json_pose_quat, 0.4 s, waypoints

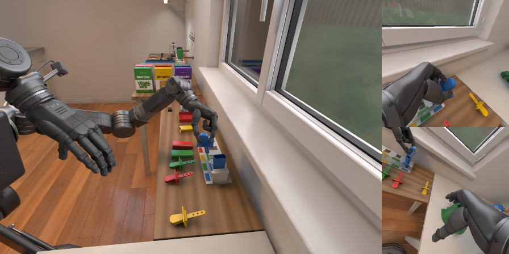R 434 47 262, 0 0 -100, 100 0 0, 96, tips 15 -12 123, 21 106 124, 4 106 125, -13 107 122, -28 104 102. L 660 302 192, 13 -66 -74, -99 -3 -14, 10, tips 16 -29 124, 16 -63 125, 7 -45 63, -10 -43 56, -22 -42 51. Camera 723 -244 539, -17 86 -49, 98 21 2
{"right": {"position": [0.434, 0.047, 0.262], "rotation": [0.000, -0.707, -0.707, 0.001], "gripper": 0.096, "thumb": [0.015, -0.012, 0.123], "index": [0.021, 0.106, 0.124], "middle": [0.004, 0.106, 0.125], "ring": [-0.013, 0.107, 0.122], "little": [-0.028, 0.104, 0.102]}, "left": {"position": [0.660, 0.302, 0.192], "rotation": [0.200, 0.652, -0.666, 0.302], "gripper": 0.010, "thumb": [0.016, -0.029, 0.124], "index": [0.016, -0.063, 0.125], "middle": [0.007, -0.045, 0.063], "ring": [-0.010, -0.043, 0.056], "little": [-0.022, -0.042, 0.051]}}

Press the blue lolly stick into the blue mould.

{"left": {"position": [0.689, 0.334, 0.196], "rotation": [0.242, 0.659, -0.551, 0.451], "gripper": 0.000, "thumb": [0.018, -0.045, 0.120], "index": [0.018, -0.047, 0.120], "little": [-0.021, -0.041, 0.052]}}
